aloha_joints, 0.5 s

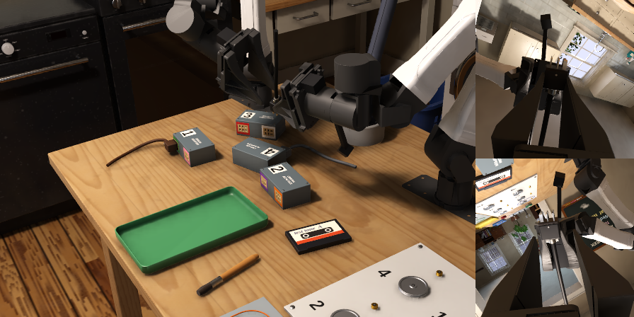R joints 33 -3 112 34 27 -32, 262 -2 185, -26 90 -36, -94 -16 29, 42. L joints 25 -24 159 -44 34 19, 258 45 172, 16 -99 -1, 93 16 -33, 24. Camera 938 919 682, -48 -73 -49, -81 58 -7
[0.433, -0.418, 2.771, -0.768, 0.597, 0.323, 0.32, 0.569, -0.046, 1.953, 0.598, 0.464, -0.566, 0.56]

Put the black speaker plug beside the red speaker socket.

[0.474, -0.371, 2.602, -0.385, 0.774, 0.365, 0.19, 0.653, -0.140, 1.932, 0.860, 0.666, -0.716, 1.00]
